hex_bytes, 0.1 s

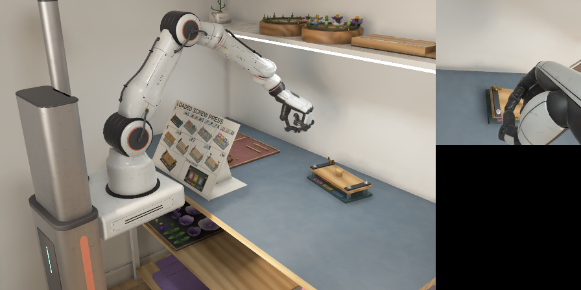R 307 615 1593, 3 100 -1, 100 -3 -9, 0, tips 25 59 153, 27 76 156, 9 63 95, -14 59 84, -31 57 76. Base. Camera 799, 0 38 92, 100 1 0

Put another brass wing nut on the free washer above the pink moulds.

7FD7FC86D800800800FFE7F77CB8187F982E819800800800800800800800800800800800800
